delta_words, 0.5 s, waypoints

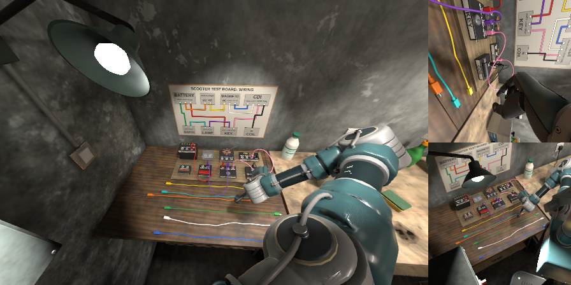R 255 603 401, 71 68 16, -19 -4 98, 7, tips 15 31 124, 16 63 125, 6 43 74, -10 41 65, -22 40 59. Base. Camera 717, 0 66 75, 100 0 0

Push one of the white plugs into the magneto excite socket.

R right 33 down 70 near 157 tipnear 2 cw 13 tipleft 1 close 1t500500500i500500500m500500500r500499500l501499501 B500500500
